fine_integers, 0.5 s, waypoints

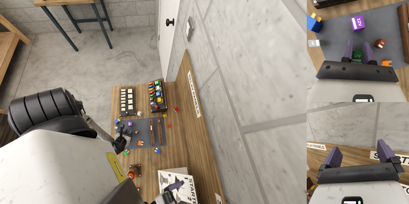R 196 -156 393, 92 -11 38, -19 -97 17, 94. L 106 236 33, 51 39 -77, 61 -79 0, 26. Base. Head 56 69. Camera 191 46 905, 20 30 -93, 83 -56 0
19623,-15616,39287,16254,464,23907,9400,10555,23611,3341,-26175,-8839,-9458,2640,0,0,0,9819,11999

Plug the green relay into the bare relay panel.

19621,-15617,39290,16254,464,23907,9400,11025,24297,6365,-26375,-8438,-9487,1996,2,-3,-3,9801,11999
